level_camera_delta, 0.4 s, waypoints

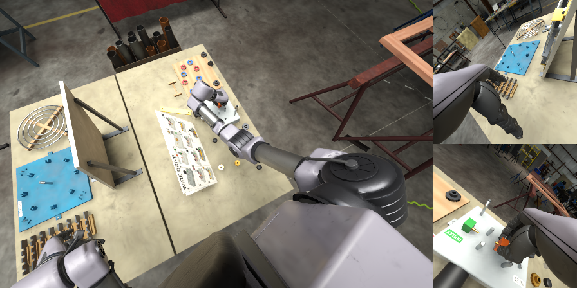R 17 740 503, 0 100 0, 87 0 50, 13, tips 15 33 124, 22 60 126, 5 62 124, -12 42 56, -28 39 51. L -441 554 -147, 0 100 0, 99 0 -17, 96, tips 15 12 123, 26 -105 124, 5 -106 125, -16 -106 122, -40 -102 103. Base. Camera 842, 0 95 32, 100 0 0

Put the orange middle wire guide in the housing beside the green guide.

R500503500502506502488t505531486i499482492m500485492r500499501l500500500 L500500500500500500500 B500500500
